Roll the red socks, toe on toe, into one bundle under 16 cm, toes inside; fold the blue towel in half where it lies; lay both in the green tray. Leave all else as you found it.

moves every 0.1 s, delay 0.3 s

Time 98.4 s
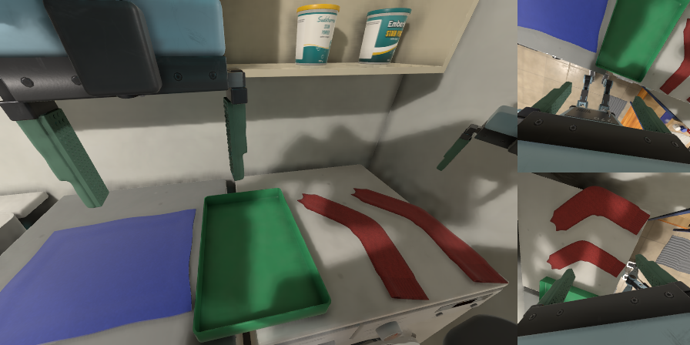C534 R605557321499599516564513424110e644530250 L480529284499600500595500531110e416509261 E482533

R488513512503509499500e497517518
R487510511503508499500e496514518
R486507511503507499500e495511517
R487505510503506499500e495508515
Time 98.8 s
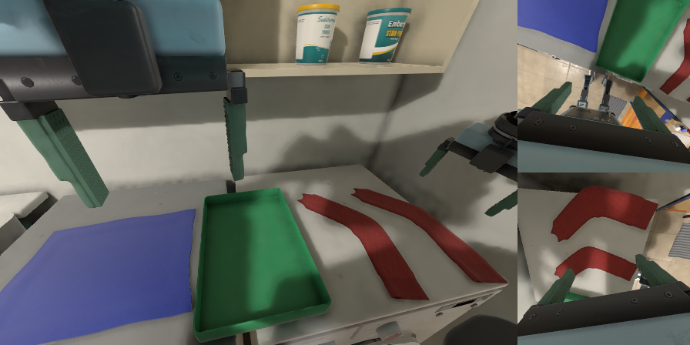C534 R602565326501598519550516415110e644540257 L480529284499600500595500531110e416509261 E482533

R488504509503505499500
R490502508503504499500
R491501507503503499500
R493501505503502499500
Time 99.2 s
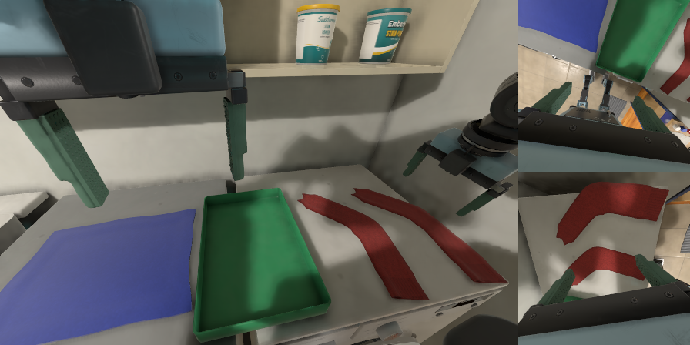C534 R597569330504597523540519410110e642545264 L480529284499600500595500531110e416509261 E482533

R495501503e498500504
R497500501501501500500e500498502
R499500501e500498500
hold
